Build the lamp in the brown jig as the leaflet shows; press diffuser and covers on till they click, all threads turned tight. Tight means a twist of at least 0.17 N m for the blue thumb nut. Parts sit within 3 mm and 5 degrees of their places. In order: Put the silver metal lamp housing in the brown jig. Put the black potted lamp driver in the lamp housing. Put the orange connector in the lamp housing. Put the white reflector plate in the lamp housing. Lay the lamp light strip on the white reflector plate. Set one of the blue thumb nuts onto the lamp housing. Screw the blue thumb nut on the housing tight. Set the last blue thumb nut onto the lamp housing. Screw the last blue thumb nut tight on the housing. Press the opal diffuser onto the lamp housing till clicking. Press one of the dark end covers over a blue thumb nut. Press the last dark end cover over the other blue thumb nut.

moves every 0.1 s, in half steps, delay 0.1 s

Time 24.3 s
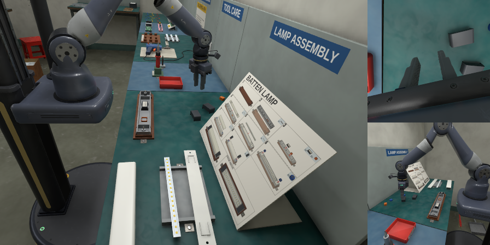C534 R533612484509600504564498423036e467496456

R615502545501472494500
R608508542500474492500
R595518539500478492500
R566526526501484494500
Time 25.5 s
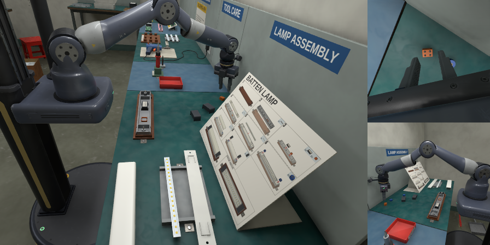C534 R565619497513599506581493442036e485527463

R495558497500542500500
R496564499500536500500
R498546498500518498500
R498524498
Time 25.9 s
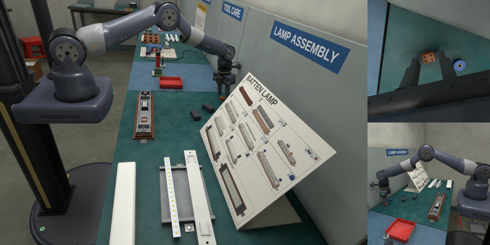C534 R564630497514599503566493425036e486532465

hold
hold
hold
R498498498500500500464
hold
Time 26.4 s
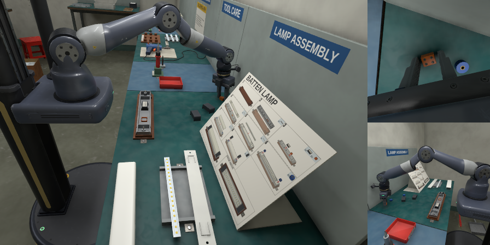C534 R564632497514599502566492425036e487534465

hold
hold
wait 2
R500488498
R500466498
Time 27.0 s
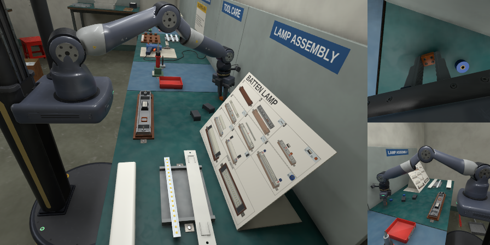C534 R564632497514599502566493425023e487534465

R490438492502502500500
R474416483502504500500
R450418465500508502500
R427434447500514502500
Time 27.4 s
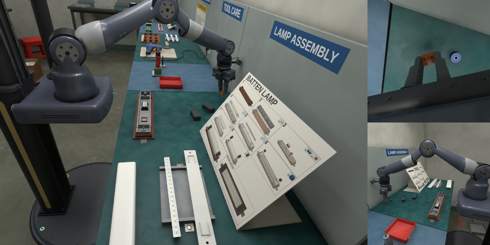C534 R562621495515599503564493424023e483524464

R408458434502516502500
R399478428502518502500
R394490425502518502500
R394498427503518504500
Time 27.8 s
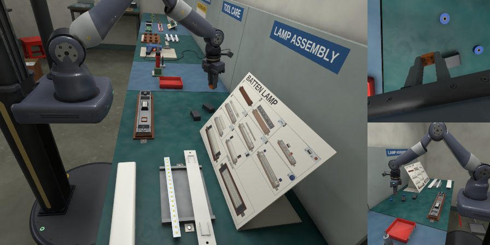C534 R543610483514599503555494417023e471501456

R394500425503518504500
R396500426500518502500
R396500426500520502500
R396502426502518502500
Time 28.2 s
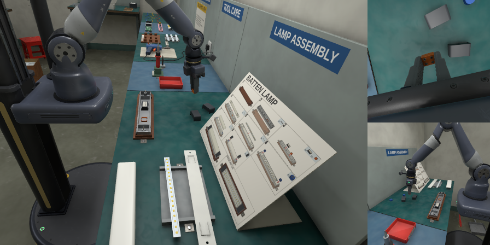C534 R520610467514599503543496410023e459488448

R394502425502518502500
R394500427500518502500
R396502426501518504500
R396508426503518504500
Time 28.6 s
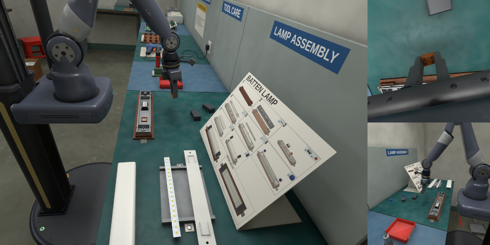C534 R498610451514599502530498405023e447479440

R401516429502518502500
R408526436500516500500
R429534450500512502500
R457540469500508502500
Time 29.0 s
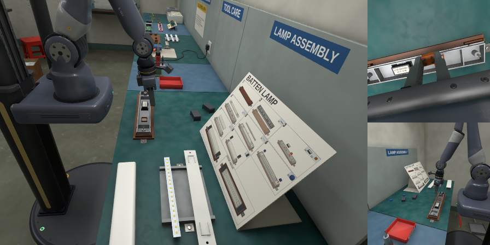C534 R476613436513599502517500401023e440475433

R483530485
R493514495
R500502498
R500500500
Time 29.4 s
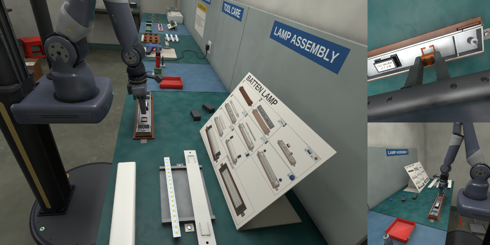C534 R470619432512599502514500401023e447478431

hold
R500508500
R500520502
R500528502
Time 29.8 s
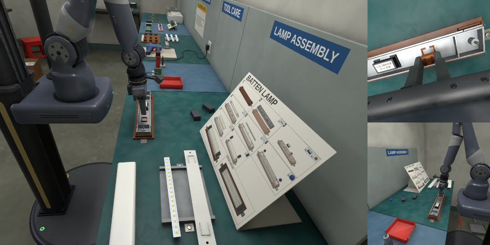C534 R470621432512599502514500401023e448479431

R502530502
R502526500
R500518500
R498508498
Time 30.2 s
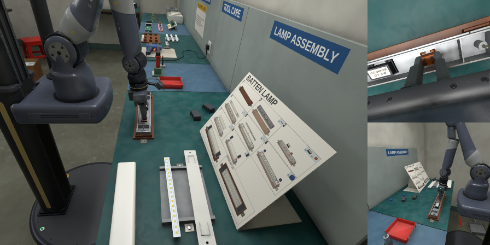C534 R470627432512599501514500401023e457484431

hold
hold
R500504500500500502500
R498506500501500504510
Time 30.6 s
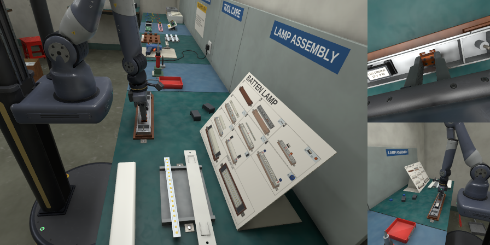C534 R470628432512599501514500401023e458485431

R498504498499500504500
hold
hold
hold
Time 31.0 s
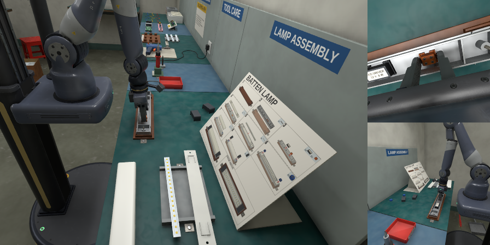C534 R470628432510600501514500401033e459485431

hold
R500476500
R503452495500504500500
R519440474500520502500
R540442452503538504527
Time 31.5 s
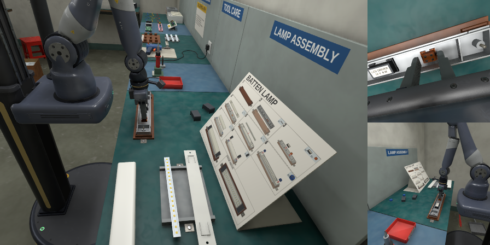C534 R471623432510599501513500401033e452481431

R560456431505554503500
R572474419505566505500
R579488414505574505500
R579496414505574505500
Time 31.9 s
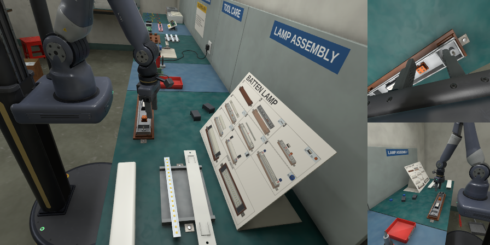C534 R482614419507600501475503403057e445478424

R577500414503572504500
R577500414501574504500
R579500414501574504500
R576504416501570504500
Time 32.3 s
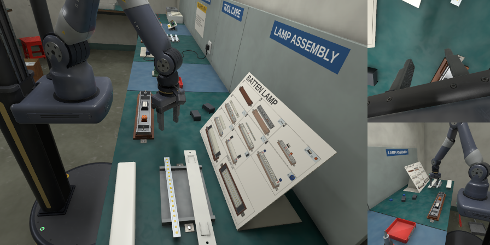C534 R500614399504600501427503432060e454484414

R574512419501570504500
R564520429500562502500
R544526451500542502500
R527530470500524500500
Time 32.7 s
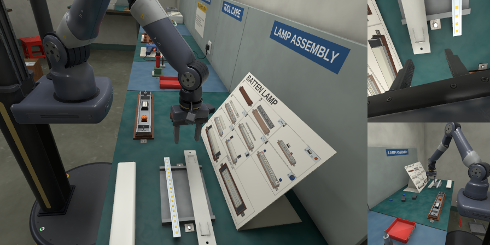C534 R516616382501600501403501477060e464494405

R512520489498510498500
hold
R498498502500500500500
R498498500
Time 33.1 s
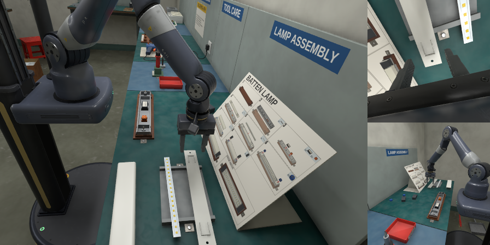C534 R519621378500600500401500488060e468498402

hold
R499500494
R504506458
R509514419
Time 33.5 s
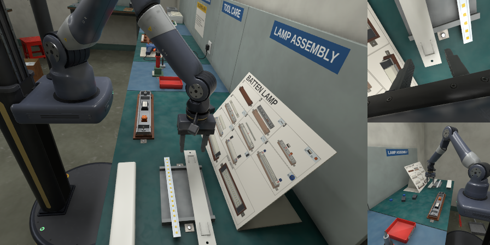C534 R519621378500600501401500488060e468499402

R510520394
R511522390
R510524404498500498500
R509522429
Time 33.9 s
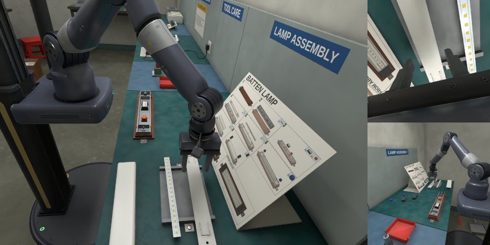C534 R522625357500600501401500488060e470508390

R504520458
R501516484
R500510498
hold
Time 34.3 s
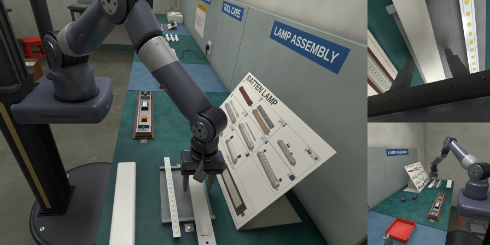C534 R523630347500600500401500488060e471515384

R498498502
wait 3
R498498502
hold
hold
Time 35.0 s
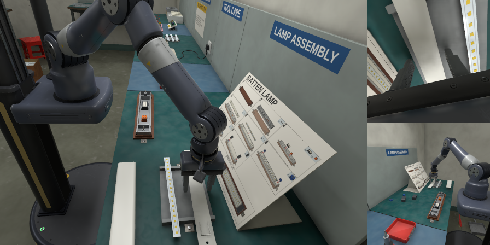C534 R523630347501600500401501488060e471515384

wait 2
R498500502500500500460
R498500502500500500460
R498500500500500500460
R500498500500500500460
R500498500500500500460
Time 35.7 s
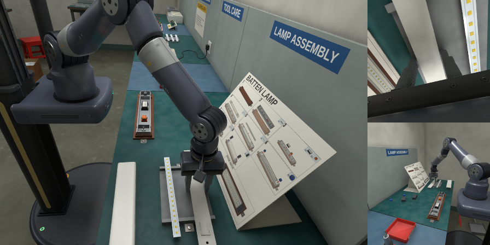C534 R523630347501600500401501488042e471515384

R498498500500500500490
R498494500500500500490
R498476502500500500490
R497452505
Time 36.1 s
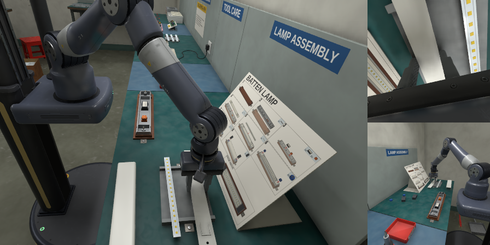C534 R523630347500600500401500488041e471515384

R486434523
R472428546
R457442573
R447462594
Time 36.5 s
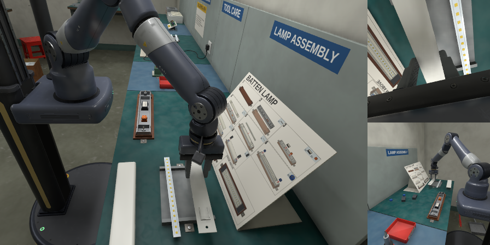C534 R521618352501600500401501488041e466504389

R441478607
R439490607502498500500
R438496610
R439498607
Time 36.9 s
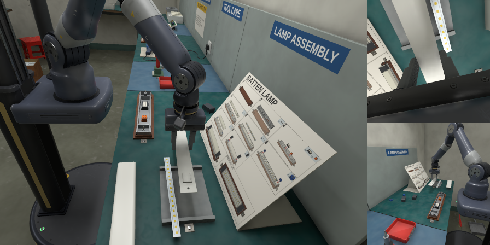C534 R508612374501600500401501487041e458490402

R438500610
R440500609
R441500607
R440500609
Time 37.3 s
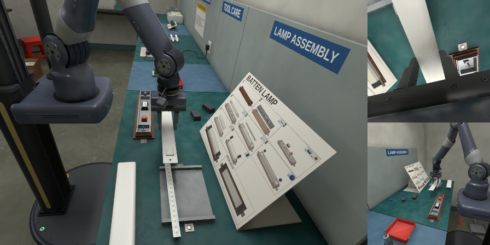C534 R495612397501600500401501487041e451482414

R439500607
R440502609
R441504607502498500500
R441506607
